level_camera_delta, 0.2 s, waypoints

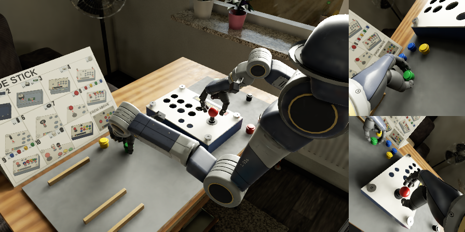R 145 602 796, 0 100 0, -85 0 53, 39, tips 10 20 124, 25 72 125, 6 76 125, -10 43 57, -22 41 52. L -139 683 700, 0 100 0, 32 0 -95, 30, tips 15 -25 124, 24 -70 126, 7 -69 125, -10 -40 66, -22 -39 59. Base. Camera 715, 1 62 78, 100 -2 0

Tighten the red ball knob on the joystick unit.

R500499500500500500503t504497500i499503501m501499500r500497504l500499504 L500500500500500500496t500495499i499502500m500501500r500500500l500500499 B500500500
